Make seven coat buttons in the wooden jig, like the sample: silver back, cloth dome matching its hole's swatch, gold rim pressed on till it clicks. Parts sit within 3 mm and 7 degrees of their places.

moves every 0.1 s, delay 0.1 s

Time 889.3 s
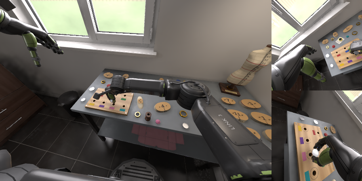C544 R463615346500600500438500578025t515526624i524566625m506566625r490543556l478542551e553562307 L410542344501600500488500401096t515512623i521394624m504394625r487393622l472396602e375542271 E507545

R501506499
R501513500
R501517499
R501517499e499517497
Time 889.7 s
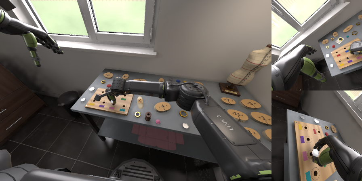C544 R463619347500600500438500578025t515526624i524566625m506566625r490543556l478542551e553563307 L410542344501600500488500401096t515512623i521394624m504394625r487393622l472396602e375542271 E507545

R501512499e498518497
R501506499e499514497
Re497506499
R501500499
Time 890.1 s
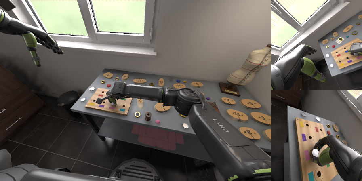C544 R463624346500600500438500578025t515526624i524566625m506566625r490543556l478542551e553570306 L410542344501600500488500401096t515512623i521394624m504394625r487393622l472396602e375542271 E507545

hold
hold
R500498499
hold
hold
R500499499
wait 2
